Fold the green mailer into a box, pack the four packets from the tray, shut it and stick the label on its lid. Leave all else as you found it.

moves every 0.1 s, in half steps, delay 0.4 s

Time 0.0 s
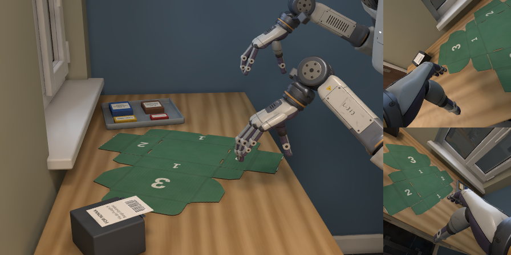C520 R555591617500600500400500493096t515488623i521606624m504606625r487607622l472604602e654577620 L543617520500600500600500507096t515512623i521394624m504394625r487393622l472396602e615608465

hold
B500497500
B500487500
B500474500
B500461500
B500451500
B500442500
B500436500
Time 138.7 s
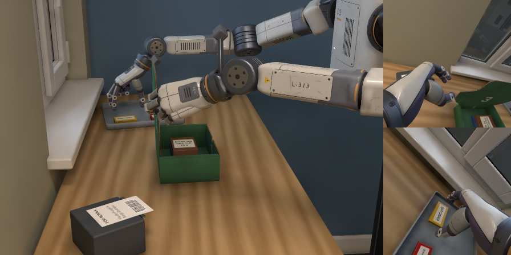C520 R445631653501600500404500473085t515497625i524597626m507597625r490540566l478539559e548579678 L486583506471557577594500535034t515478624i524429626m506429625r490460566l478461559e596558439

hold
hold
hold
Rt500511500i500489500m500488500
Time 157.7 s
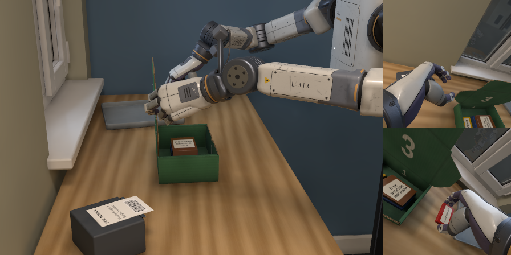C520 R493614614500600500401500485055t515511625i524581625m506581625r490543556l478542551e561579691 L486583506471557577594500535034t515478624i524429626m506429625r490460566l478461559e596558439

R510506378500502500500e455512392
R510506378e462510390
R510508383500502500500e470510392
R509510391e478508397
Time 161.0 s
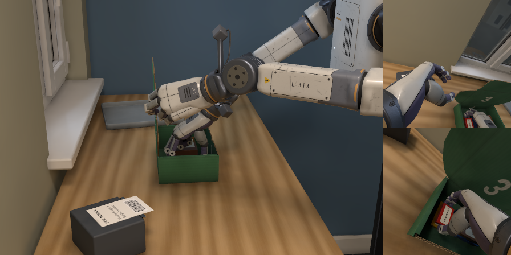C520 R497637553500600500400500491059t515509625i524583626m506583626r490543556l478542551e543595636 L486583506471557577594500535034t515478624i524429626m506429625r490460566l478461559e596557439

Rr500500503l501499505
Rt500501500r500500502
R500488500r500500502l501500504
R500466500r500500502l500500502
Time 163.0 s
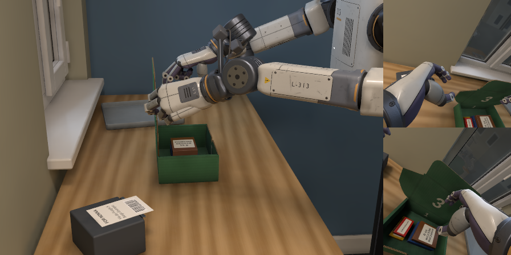C520 R494594570474597497404474491069t515505625i524588626m506589626r490540566l479539560e537581653 L486583506471557577594500535034t515478624i524429626m506429625r490460566l478461559e597558439

R478394500498500525500t500503500i500496500m500495500e478448495
R477412499497500523500t500503500i500495500m500495500e484456496
R473434497497500518500t500503500m500495500
R468452498499500513500t500503500i500495500m500494500
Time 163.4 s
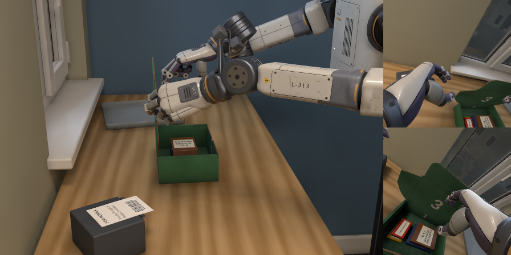C520 R493589570471596497405471491065t515507625i524586626m506586626r490540566l479539560e537580653 L486583506471557577594500535034t515478624i524429626m506429625r490460566l478461559e596558439

R464468498501500509500t500504500i500495500m500494500
R460476496500500506500i500495500m500494500
R463486495t500504500i500495500m500494500
R466496494498500504500t500504500i500494500m500494500
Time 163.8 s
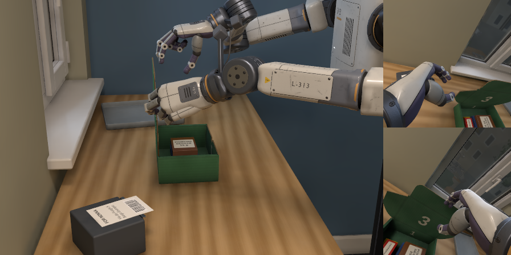C520 R488573570457590496410457492055t515510625i524581626m506580626r490540566l479539560e533571652 L486583506471557577594500535034t515478624i524429626m506429625r490460566l478461559e597557439

R469506496t500505500i500494500m500494500
R471516496t500505500i500494500m500494500
R479522498t500505500i500494500m500494500
R487528499t500506500i500494500m500494500
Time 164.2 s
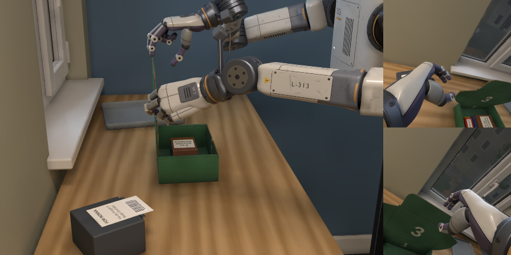C520 R481569570454589496411454492045t515514625i524575626m506573626r490540566l479539560e532569651 L486583506471557577594500535034t515478624i524429626m506429625r490460566l478461559e596557439

R496530500t500506500i500494500m500494500e504510506
R497532501t500506500i500494500m500494500
R500522500t500506500i500494500m500494500
Rt500506500i500494500m500494500
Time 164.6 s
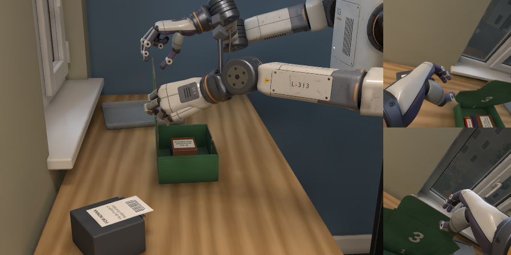C520 R475572569454588496412453492030t515520625i524566626m506564626r490540566l479539560e532570651 L486583506471557577594500535034t515478624i524429626m506429625r490460566l478461559e596557439

R500502500t500506500i500494500m500494500
Rt500506499i500493499m500495499
Rt500506499
Rt500506500
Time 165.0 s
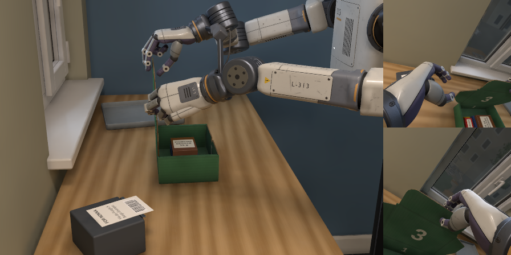C520 R475577569453588496412453492015t515528625i524559626m506556626r490540566l479539560e533572652 L486583506471557577594500535034t515478624i524429626m506429625r490460566l478461559e596558439

Rt500507498i499497499m500496498
R504500500501500503500t502520492i497491496m499490494r500501498l500501498
R521502502500500511500t504532484i495484492m498484490r500500497l501500497
R540502504497500523500t504534482i496484492m498483489r500500497l501500497
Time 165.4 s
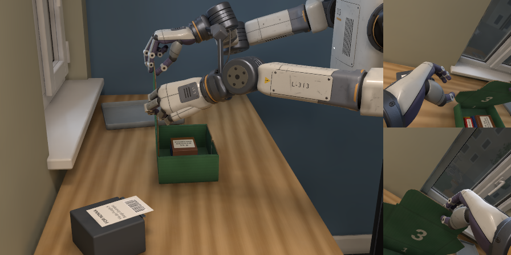C520 R475577569453588496412453492003t515534624i524552625m506551625r490540566l479539560e533572652 L486583506471557577594500535034t515478624i524429626m506429625r490460566l478461559e596558439

R542506505496500531500t504534482i494484492m498482489r500500497l501501497
R533512505496500535500t504533483r500500497l501500497
R520520504497500538500i496483492r500500497l500500498e517528520
R513530501496500540500r500500497l500500498e518530519
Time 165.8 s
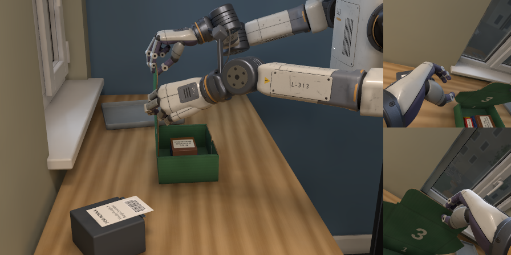C520 R476577569452587496413451492000t516537624i525550624m506550625r490540564l479539558e534573652 L486583506471557577594500535034t515478624i524429626m506429625r490460566l478461559e597558439

R506542500496500540500
R499556502497500538500r500501498l500501498
R489570500498500536500
R481578499499502534500
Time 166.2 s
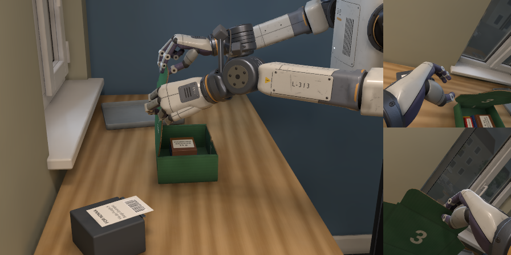C520 R482578570431572494429430494000t515538623i523551625m506550625r490540560l479539554e537578656 L486583506471557577594500535034t515478624i524429626m506429625r490460566l478461559e596558439

R479572498497500533500m498482489r499501499l500501499e519536495
R483562499498500530500t505533482i496484492m499483490e515528491
R489548500499500517500e509518493
Ri495482491m498481489r500501499
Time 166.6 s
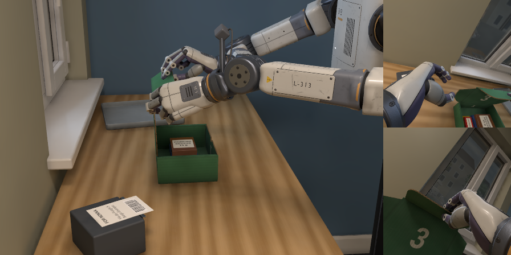C520 R483583570415553492447415495000t515540623i523551625m506551625r490541558l479540552e541585658 L487583506471557577594500535034t515478624i524429626m506429625r490460566l478461559e597558439

R494528500
R494526500
hold
hold
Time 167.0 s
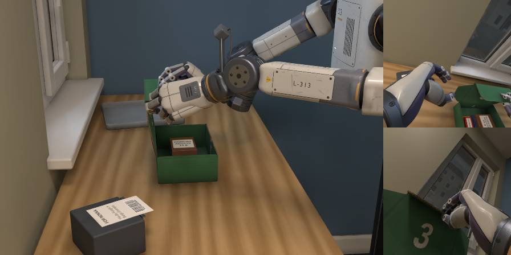C520 R481590569405531491469405498000t515538623i524551625m506553625r490542557l478541551e544591657 L487583506471557577594500535034t515478624i524429626m506429625r490460566l478461559e596558439

R499500497504500480500t502517493i497491496m499489495 Lt500509501i500491500m500490501
R505478498505500467500t500501500i500499500m500499500
R514454497504498460500t500498500i500502500m500502500e485470509 Lt500507500m500493500
R520440498499498461500t500496500i500504500m500505500e481464505
R532426501494496463500t500490500i500513500m500513500r500499502l500499501e481464503 L500502500
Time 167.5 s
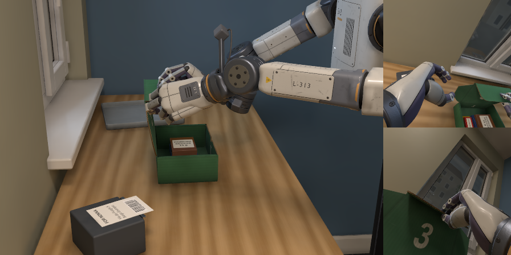C520 R481590570405530491470405498000t516538623i524551625m506553625r490542556l478541551e544591657 L487583506471557577594500535034t515478624i524429626m506429625r490460566l478461559e596558439

R541426506488496462500t500479500i500521500m500519500r500497503l500499504e484468502 L499504502
R543442512483494463500t500481500i500523500m500521500r500499506l500499503 L496504505
R537468520480494465500m500515500r500500504l501499505 L495504507
R531492539476492468500r500500503l501499504 L495506507
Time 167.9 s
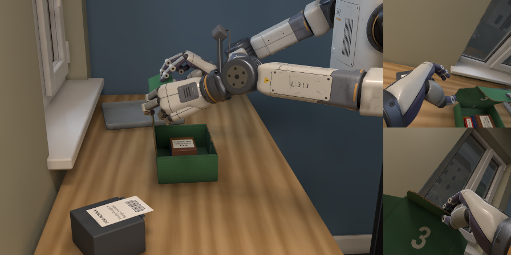C520 R483584569414550491450413497004t516536624i524554625m506555625r490542556l478541551e542586658 L486583506471557577594500535051t515486624i524420626m506420625r490460566l478461559e596558439

R527506564473492471500t500498501r500500502l501499504 L496506505
R522514587470494472500r500500502l500500502e557506607 L495506507
R516520600470494474500r500500502e573494620 L494506508
R509522602470494474500r500500502e585482627 L494506508
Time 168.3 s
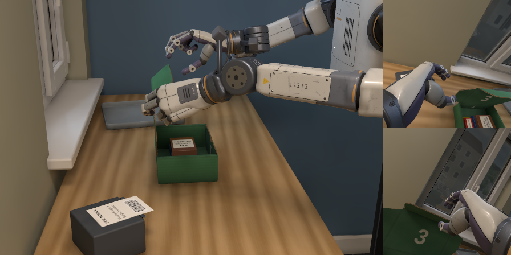C520 R491573570427566483433426502045t516516624i524576626m507576625r490540561l478540555e540582659 L486584506471557577594500535052t515486624i524420626m506420625r490460566l478461559e596558439

R501524596470492472500 L495506507
R491522583470492472500 L495508507
R483522575470494472500 L493508506
R474524572470494472500 L492508508
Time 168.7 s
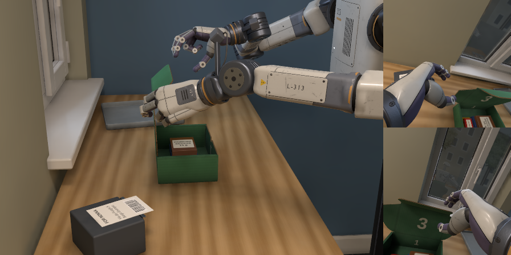C520 R497575585443574465418443512052t515513625i524580625m507581625r490540564l478539559e550583677 L485585508471557577594500535052t515486624i524420626m506420625r490460566l478461559e594559440

R467528567470494474500 L492508508
R461530562470494474500 L494508508
R456530553470494474500 L494508508
R438532543472494475500 L494508508
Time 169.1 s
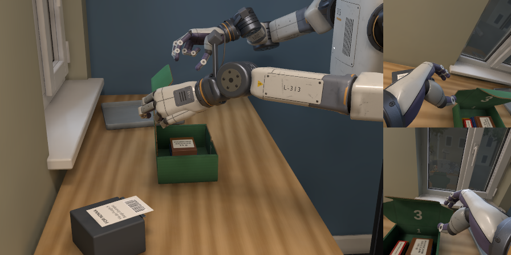C520 R497580601459574447409462517052t515513625i524580625m507581625r490540566l478539559e568577698 L484586509471557577594500535052t515486624i524420626m506420625r490460566l478461559e593560440

R424536535472494475500 L493508506
R429530524478494480500e473500486 L494506504
R444522513484496487500e473500486 L494504504
R470512505492498492500
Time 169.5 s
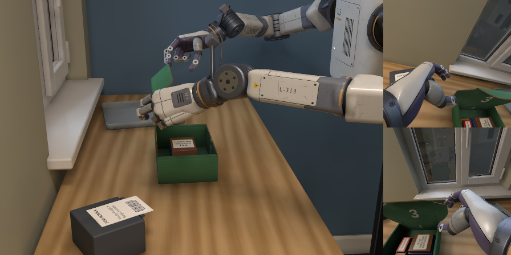C520 R491585613474567431403483519052t515513625i524580625m507581625r490540566l478539559e578571706 L482588511471557577594500535052t515486624i524420626m506420625r490460566l478461559e591561441

hold
hold
R503500499
hold
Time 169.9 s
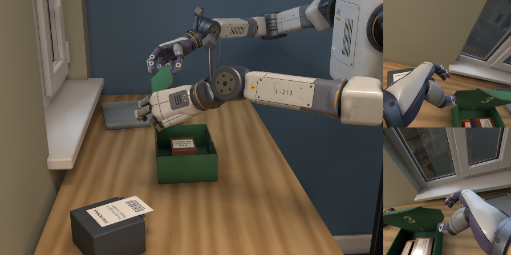C520 R478590618486558420401498517052t515513625i524580625m507581625r490540566l478539559e574570704 L481589512471557577594500535052t515486624i524420626m506420625r490460566l478461559e590562442

hold
R491502492t500505500i500495500m500495500 L500506506t500494500i500505500m500505500
R479504483 L500510515
R473508476t500505500i500495500m500495500 L499516523t500495500i500505500m500505500
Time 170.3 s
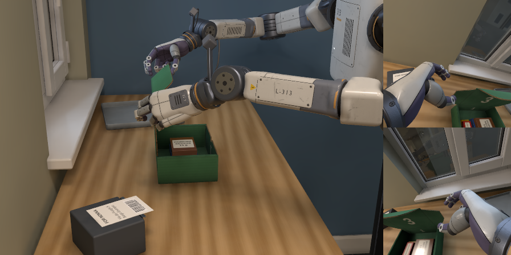C520 R477591618487557419401500516052t515513625i524580625m507581625r490540566l478539559e573570704 L481589512471557577594500535052t515486624i524420626m506420625r490460566l478461559e590562442

R475510476t499505500i500495500m500495500 L496518524t500496500i500506500m500505500
R482512475t499505500i500495500m500495500 L495520526t500496500i500506500m500505500
R488512473t500505499i500495500m500495500 L496518529t500496500i500506500m500505500
R491516470t500505499i500495500m500495500 L494520530t500496500i500506500m500505500
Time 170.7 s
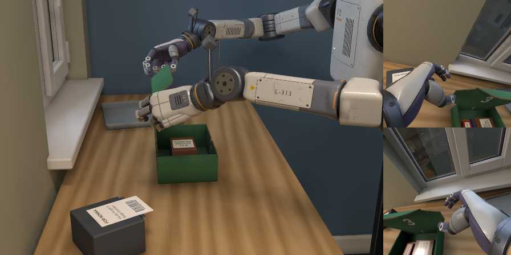C520 R475591617487558419401500516045t516517625i524577625m507577625r490540566l478539559e571571702 L481590513471557577594500535044t515482624i524424626m506423625r490460566l478461559e589563442

R492520466t500505500i500495500m500495500 L490522533t500496500i500506500m500505500
R493526465i500495500m500495500 L484526532t500496500i500506500m500505500
R498528464t500503500i500495500m500495500 L484526532t500495500i500506500m500505500
R499520476t500505500i500494500m500495500 L489518521t500495500i500506500m500505500
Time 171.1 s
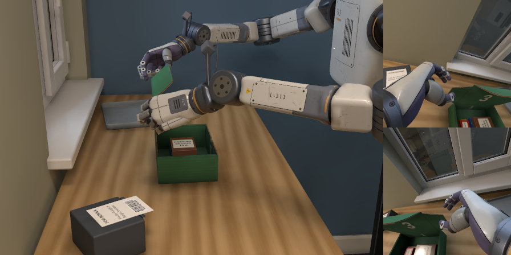C520 R471593612487558419401500516033t515522625i524570625m506571625r490540566l478539559e567575698 L481593518471557577594500535033t515478624i524431626m506430625r490460566l478461559e587566444

Rt500505500i500494500m500495500 L496506509t500495500i500506500m500505500
Rt500504500i500494500m500495500 Lt500495500i500507500m500505500
Rt500505500i499494500m500495500 Lt500495500i500507500m500505500
Rt500505500i499494500m500495500 Lt500495500m500505500
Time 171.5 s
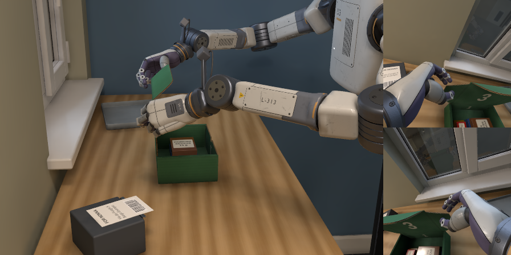C520 R470598605487558419401500516022t515527624i524564626m506564625r490540566l478539559e563579694 L478598525471557577594500535021t515473625i524438626m506436625r490460566l478461559e582571447

Rt500505500i500494500m500495500 Lt500495500m500505500
Rt500505500m500495500 Lt500495500i500502499m500505500
R503500499500502500500t500502500i500498499m500498500 L504500502500496500500t500497499i499505498m500501499
R518502499500514500500t500508497i499495498m499497498r500500499 L517502505498484499500t501489496i498508497m500504497r500500498l501499499
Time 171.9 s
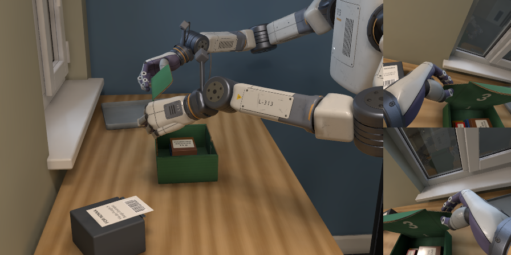C520 R470599604487558419401500516009t515533624i524557626m506558625r490540566l478539559e563580693 L478599526471557577594500535007t515466625i524446626m506442625r490460566l478461559e581572448

R536502498500530500500t501516494i498492497m499493496r500500497l501500497 L533502510498470499500t502481492i497511496m499508495r500500497l501499497e518530503
R543500496500540500500t502521491i497490496m499490494 L540500513500460500500t502479491i496512495m499509495r500500497
R542500494500542500500r500500497 L537500516502456501500t502480492i496512495m499510495r500500497l501500498
R536500487500542500500t503520492i497490496m499488494r500500497l500500498 L531500520502456501500r500500497l500500498
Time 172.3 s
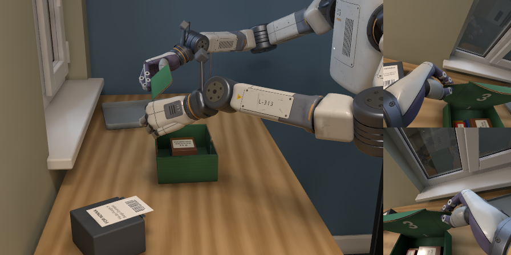C520 R470599604486558419401500517001t515536625i524551626m507554626r490540566l478539559e563580693 L478599526471557577593500536001t515463625i524449626m506446626r490460566l478461559e582572448

R532500481500544500500l500500498 L527500524500458500500t504480492r500500497l500500498
R531500474497544501500t504519493r500500497l500501498 L525498532500458500500m499511494r500500497l500500498
R531498468497542501500e482552434 L523498538502458501500e453550560
R530500460498540499500t504518493i496488495r500501497l500501498e474548422 L520500545502458501500r500499497l500499498
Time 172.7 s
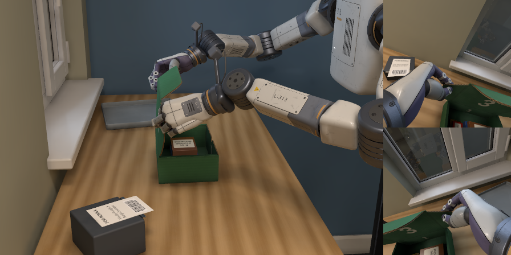C520 R475599604471558424406500535000t514539624i524550625m506554625r490540563l479539557e568587692 L483599527457558569585500553000t514461624i524451625m506446625r490460563l479460556e584579450

R524500458500540500500e468546411 L515500547500460500500i495514494m499508496
R523502451500542500500t503520492m499492496l500501498e466546395 L512502555500458500500
R524504447499540502500i496486494m500494497r500501499e468540391 L511504557500460500500i495514494m499505497r500499499l500499499
R529510456497532503500e486532416 L518510549502468505500
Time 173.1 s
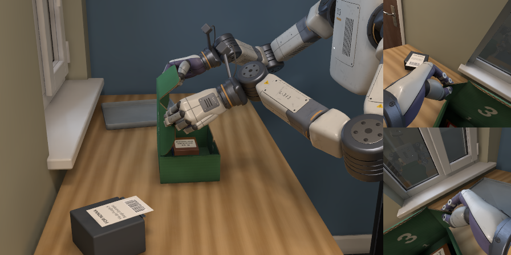C520 R481599602448558437423500564000t515539624i525551626m506552625r490540559l479540554e568598683 L488599530436558551563500578000t515461624i525450626m506448624r490460559l479460554e580589458

R537520470494522508500t500520492i496485494r499501499e508530451 L528518536502478510500m500504499r499499499l500499499e498544560
R551534482492510514500e536530491 L544534523505490515500e544560536
R560550491490500518500e556532522 L557550520506498518500e578574520
R562564498488494519500e568530540 L559562514507504520500e601572508
